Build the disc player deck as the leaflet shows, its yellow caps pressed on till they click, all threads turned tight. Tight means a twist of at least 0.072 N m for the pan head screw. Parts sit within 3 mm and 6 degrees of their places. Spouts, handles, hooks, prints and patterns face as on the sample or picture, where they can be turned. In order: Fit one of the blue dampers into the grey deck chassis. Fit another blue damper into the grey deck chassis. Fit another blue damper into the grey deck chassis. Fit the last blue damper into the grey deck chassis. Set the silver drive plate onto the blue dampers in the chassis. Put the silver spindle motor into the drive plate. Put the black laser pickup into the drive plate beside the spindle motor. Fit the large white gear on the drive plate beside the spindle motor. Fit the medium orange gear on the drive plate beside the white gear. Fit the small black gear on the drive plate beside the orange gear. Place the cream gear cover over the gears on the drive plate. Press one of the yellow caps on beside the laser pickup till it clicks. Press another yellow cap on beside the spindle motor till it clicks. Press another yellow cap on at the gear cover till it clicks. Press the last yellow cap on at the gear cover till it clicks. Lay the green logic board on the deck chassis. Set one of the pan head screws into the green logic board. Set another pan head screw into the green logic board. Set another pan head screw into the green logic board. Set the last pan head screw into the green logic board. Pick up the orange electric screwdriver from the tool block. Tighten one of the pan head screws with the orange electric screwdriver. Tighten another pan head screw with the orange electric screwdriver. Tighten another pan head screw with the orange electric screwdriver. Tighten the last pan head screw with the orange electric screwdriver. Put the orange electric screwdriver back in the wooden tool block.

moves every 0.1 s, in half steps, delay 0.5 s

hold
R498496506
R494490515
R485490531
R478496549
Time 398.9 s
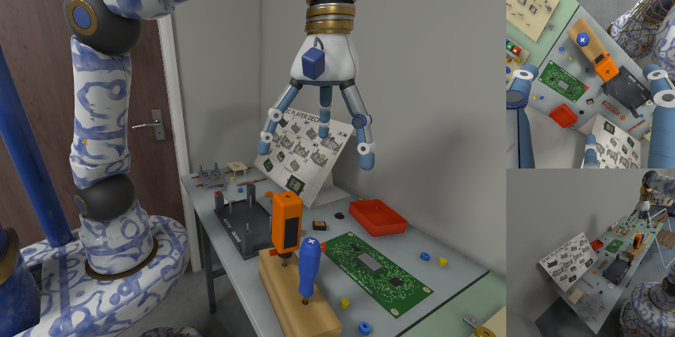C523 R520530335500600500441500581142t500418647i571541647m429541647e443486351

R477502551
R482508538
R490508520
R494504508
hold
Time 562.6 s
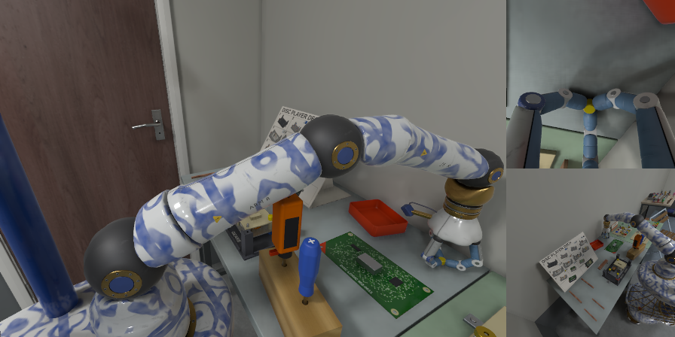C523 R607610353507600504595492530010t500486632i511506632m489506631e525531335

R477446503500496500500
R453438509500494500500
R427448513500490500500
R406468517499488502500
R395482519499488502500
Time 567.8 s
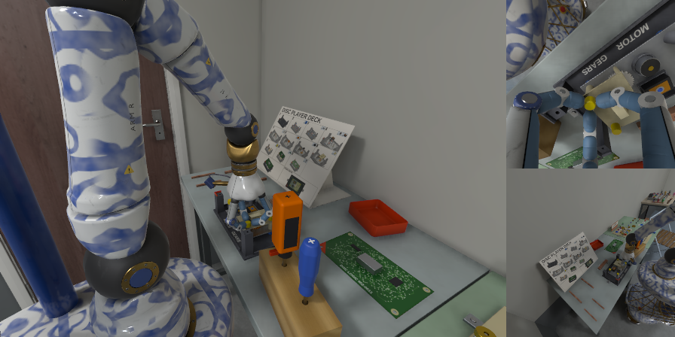C523 R493595374505600498567498574018t500482632i515508632m485508632e454482323

hold
Rt500505500i496498500
Rt500504500i496498500m505497500
Rt500504500i496498500
Rt500504500i496498500m505497500
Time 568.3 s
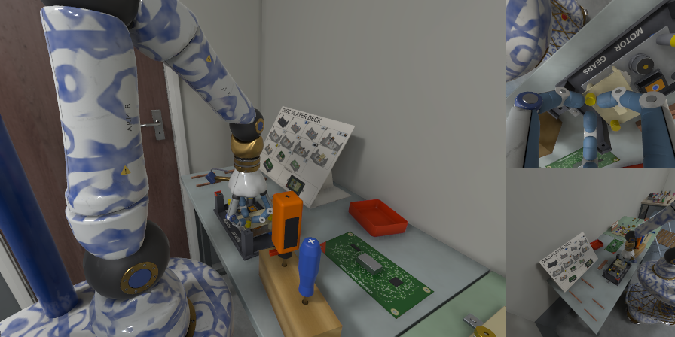C523 R493594374499600500567501574019t500482633i515509632m485509633e454482323

Rt500505500i496497500m505497500
Rt500505500i496497500
R500502500i496497500
R500510500t500503498i497498498m504497497
R500514500t500504497i496498497m506496496
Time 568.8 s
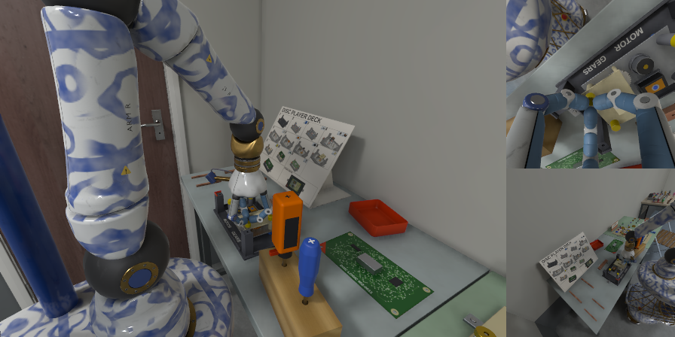C523 R493594374500600500567501574004t500490633i509506632m492505633e454482323

R500518500t500505497i495497496m507496496
R498524499t500507496i492496494m509494494
R498530499i491495494m510493494
R500530500t500507496
R500528500
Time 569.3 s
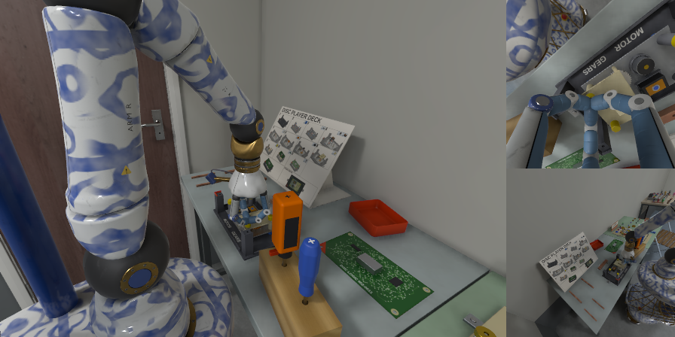C523 R493595374500600500567501574000t500493634i507504634m494504634e455482324

R500528500
hold
hold
R500512500t500505498i493497496m506495496
R503496497500498500500t500494501i504503500m495501500
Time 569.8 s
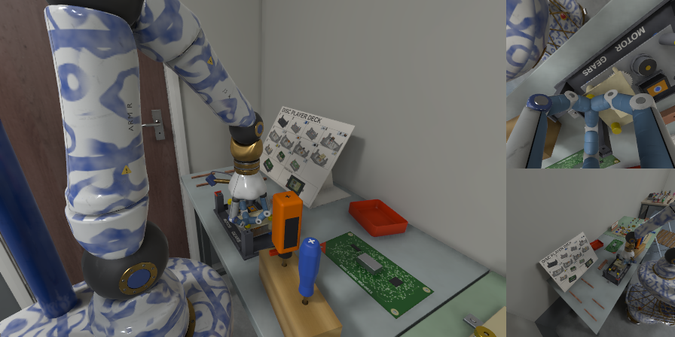C523 R493596374500600500567500574000t500493632i508504632m495505632e455482324

R528482485500492500500t500481502i515509501m483508501
R556470475500486500500t500478501i519512501m479511501
R577474471500478500500t500483500
R586484471500470500500
R590490470500466500500
R591494473498464499500
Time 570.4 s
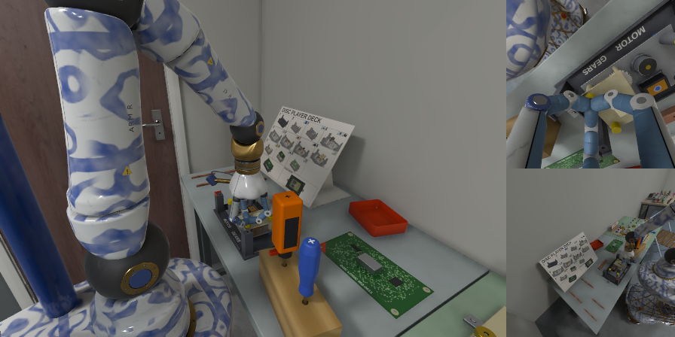C523 R495594373500600500566500575010t500486633i511506632m490506632e455482323

R591500475499462497500
R590506477499460497500
R589514474501456498500
R587522473501452498500
R586524471501450498500
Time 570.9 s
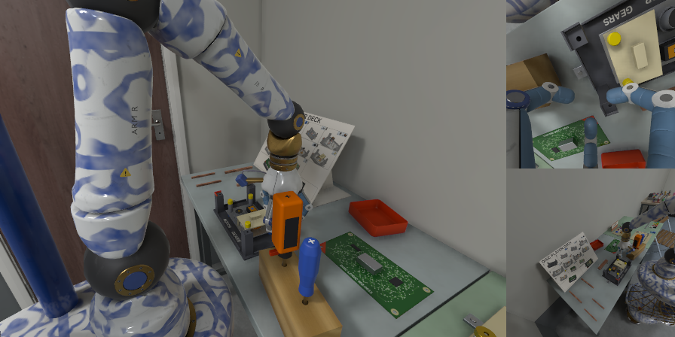C523 R517590366499600500544501590045t500469633i527516633m474515633e463483325

R584524470499450497500
R584526470499448497500
R584526470501448498500
R577524471501452498500
R566522476501458498500
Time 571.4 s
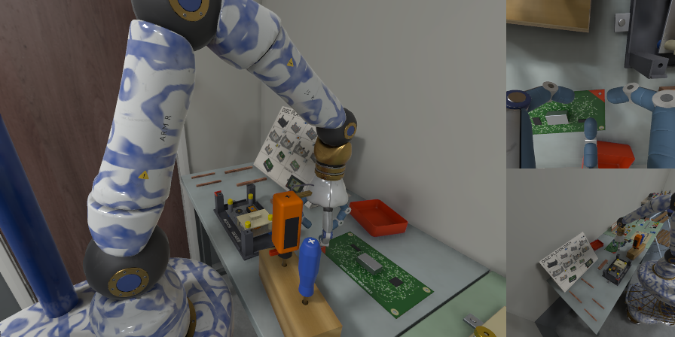C523 R540594359499600500505500600046t500469633i527516633m473515633e479487329

R547522485499470497500
R527522492499482497500
R510514496
hold
hold
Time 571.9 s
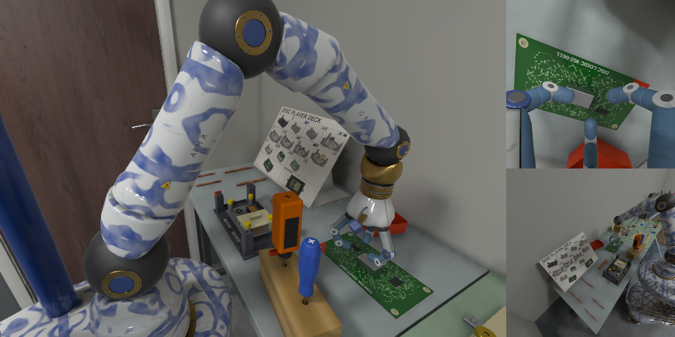C523 R560600351499600500462500593046t500469633i527516633m473515633e495495328

hold
R500508500
R498518499502500501500
R498526499
R498528499
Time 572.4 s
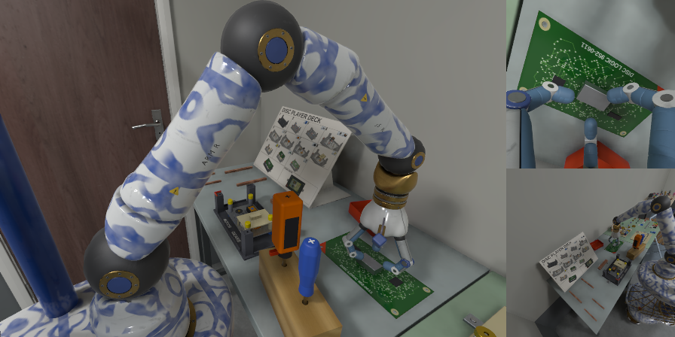C523 R564603350500600500455500589046t500469633i527516633m473515633e498497327

R500524500
R500516500
R500508500
hold
hold
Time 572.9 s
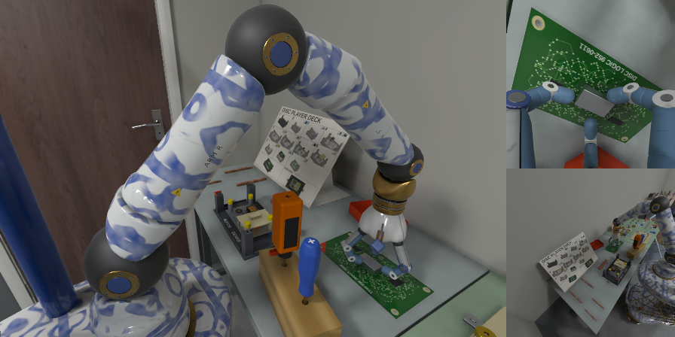C523 R564608350500600500455500589046t500469633i527516633m473515633e500499328

Rt500501500i497498500m502499500
Rt500503500i496497500m504497500
Rt500503500i496497500m504497500
Rt500503500i495497500m504497500
Rt500506500i495497500m505498500
Ri495497500m505498500
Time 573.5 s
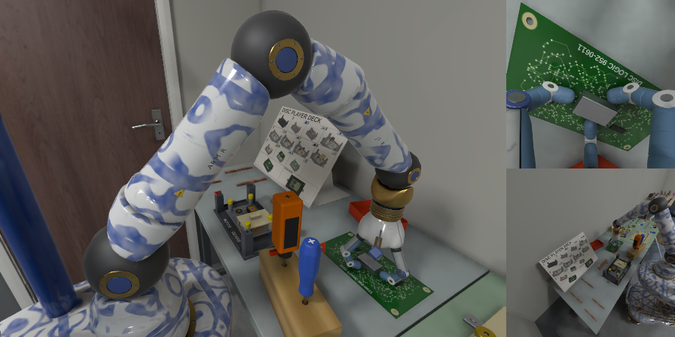C523 R564610350500600500455500589045t500469633i526515633m474515633e501500328

Rt500504500i499500500m501500500
Rt500500499i496498498m503498498
Rt500504497i491495494m509495494
Rt500508495i486492490m514492491
Rt500509495i485492490m516492490
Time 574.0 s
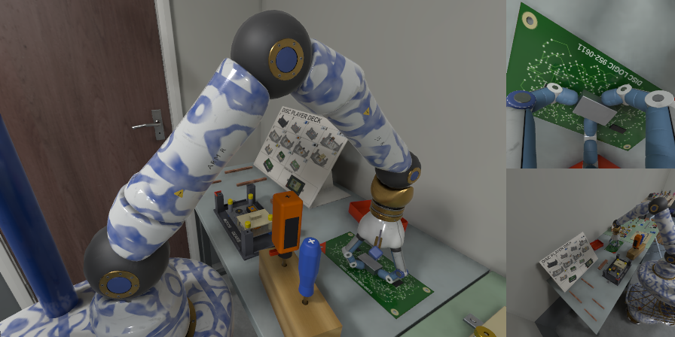C523 R564610350500600500455500589032t500476633i520511633m479512633e501500328

hold
Ri484493490
Rm516494491
Ri484495490m516495491
R500498500
R500484500
R497464501
R485438509
R472420521
R452424538t500506497i483496490m517495490
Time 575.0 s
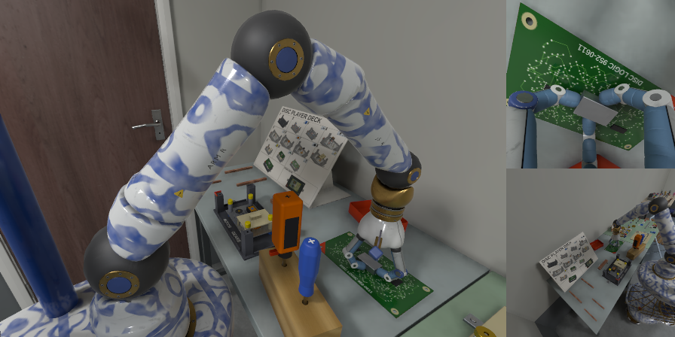C523 R564610350500600501455499589028t500478631i520509632m479509632e501500328

R433440552499502502500
R420460562
R414474566
R412480567
R412480567
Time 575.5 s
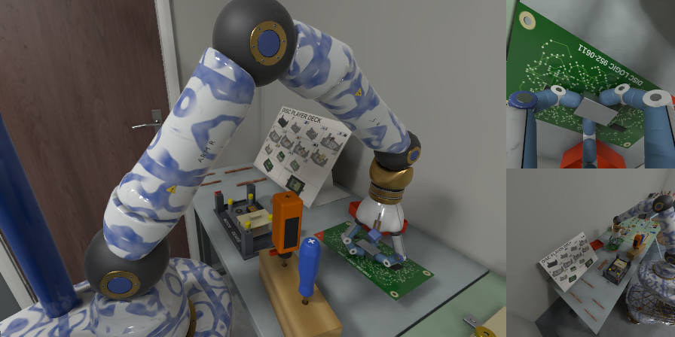C523 R560596353500600500455500589028t500478631i520509632m479510632e491493327

R411480569502502501500
R413482570m518496489
R413482568
R413480568i482496489
R414482566499502502500
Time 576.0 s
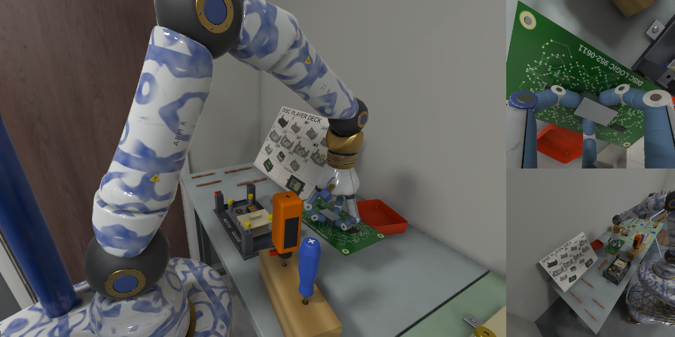C523 R539588369500600500456500590028t500478631i520509632m479510632e477487330

R418490561t500505498
R428504554i482497490
R440518546t500504498
R464528530m517496489
R483532515i482496489
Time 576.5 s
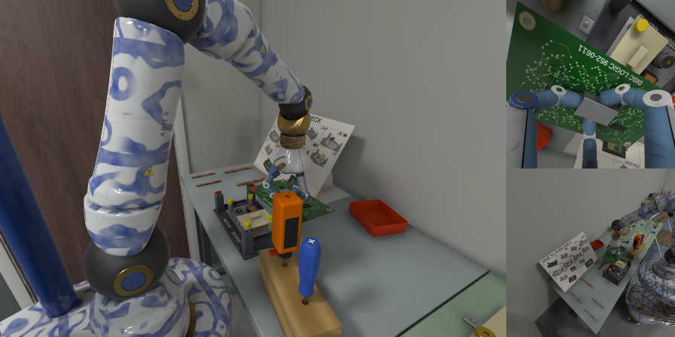C523 R516583387500600500457500590028t500479631i520510633m479510632e468485331

R497520503m518496489
Ri481496489
R501500498
Ri482497489
R499500497
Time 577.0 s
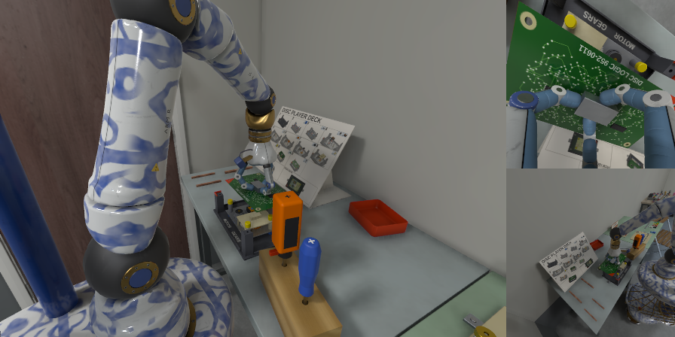C523 R501586399500600500458500591028t500479631i520510633m479510633e468486336

R493502491t500503499m518497489
R489506480502500501500
R482510471
R480512466502500501500
R481514468502500501500
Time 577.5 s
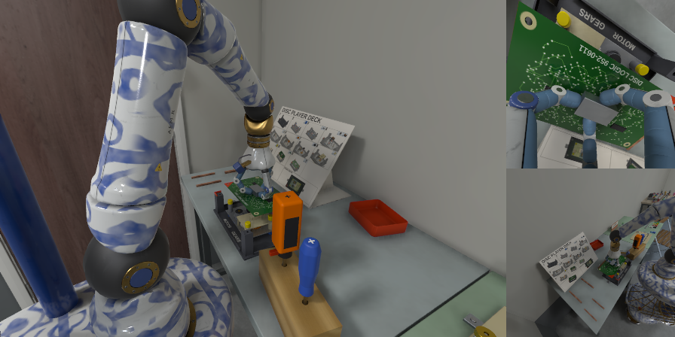C523 R501588399500600500458500591028t500479631i520510633m479510633e468486336

R487514475
R493514486i481497489
R497512497t500502499i485498492m514497492
R500508500500500500500t500501500i495499498m505499498
Rt500499500i501500500m499500500
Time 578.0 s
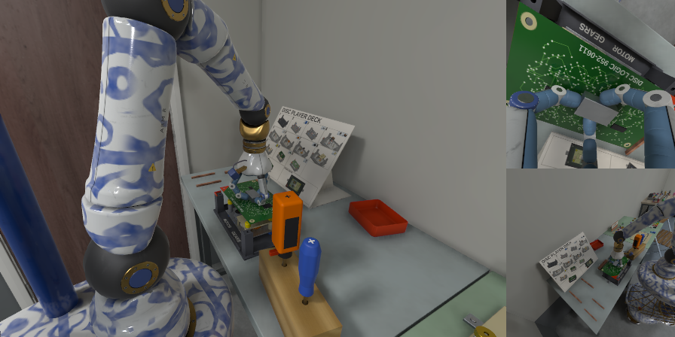C523 R497591393499600501458498591028t500479631i520510633m479510633e463484331

R500502500i501501500m499501500
Rt500498499i502501500m498501500
Rt500497500i502501500m498501500
Rt500497500i503502500m497502500
Rm498501500
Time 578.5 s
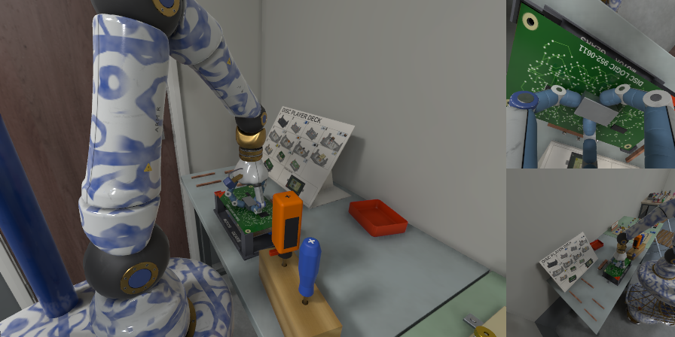C523 R495593390499600502458498591029t500478632i520510633m479510632e463484331

hold
hold
hold
hold
R500486500
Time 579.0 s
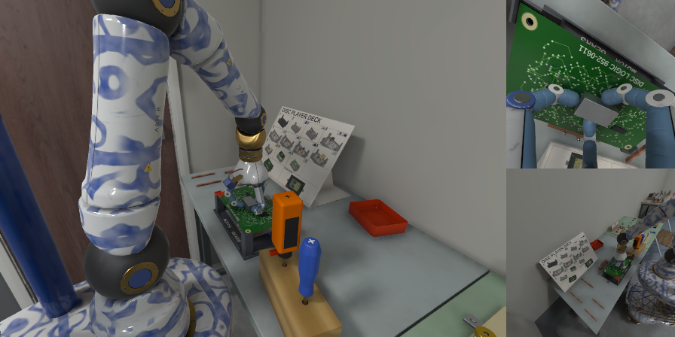C523 R495594390499600502458498591037t500474631i523512632m476512633e463484331

R501472503500502500500
R508466516500516500500
R520472536500532500500t500503501i497500500m503500500
R528486553499548502500t500505501i492497500m508497500
R533498561497558501500i495498500m507498500
R537506567497562501500t500503500i495498500
R538508570500564500500t500502500i496498500m504498500
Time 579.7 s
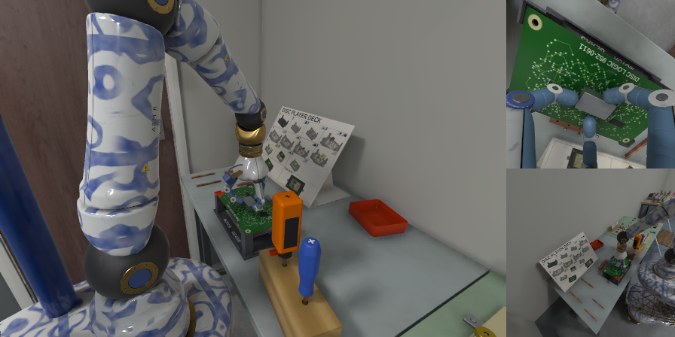C523 R496589391500600502462498592037t500474631i524512633m476512633e462483330

R536510569500564500500t500503500
R534512568501564498500t500503500
R536520569501562498500t500501499i497498498m502498498
R536530565501560498500t500504498i493496496m507496496
R530544553500550500500t500501500i498499499m502499499
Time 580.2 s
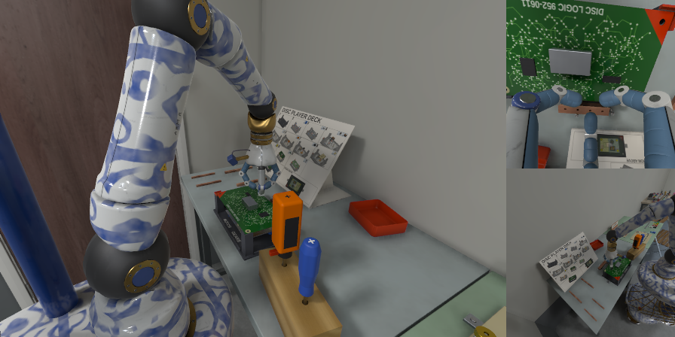C523 R505588407499600500511500599024t500480632i517510633m483510633e472489342

R521554539501538498500t500503499i496498498m504498498
R511550522503520499500t500499501i504502502m496502502
R503538508503508499500t500499501
R502520501
hold
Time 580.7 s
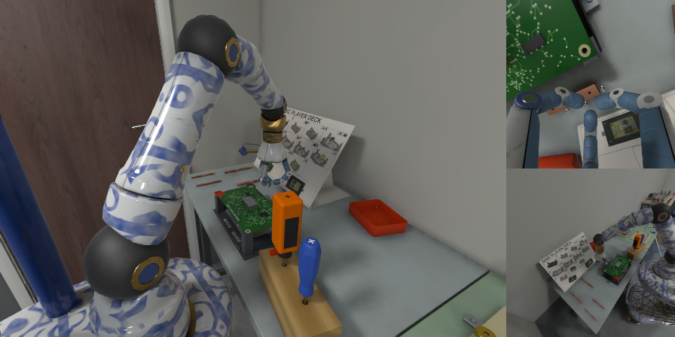C523 R514595424499600499560501580012t500484631i511506630m489506630e480499358

hold
hold
R499510502
R501520503
R501522503
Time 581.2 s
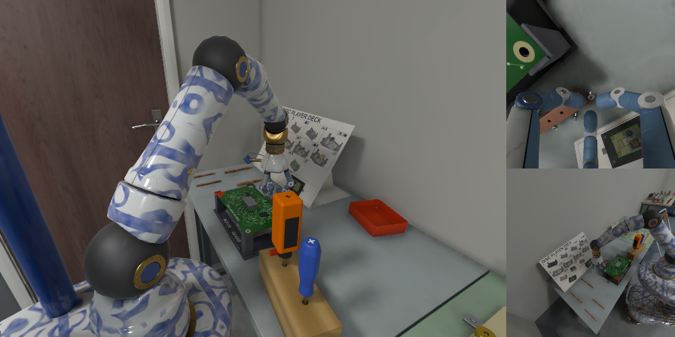C523 R515603427500600500568500574018t500483632i515508632m485508632e482503363

R500518500
R500510500
R500504500
Rt500503501i498499501m502499501
Rt500505501i496498501m503498501
Rm504498501
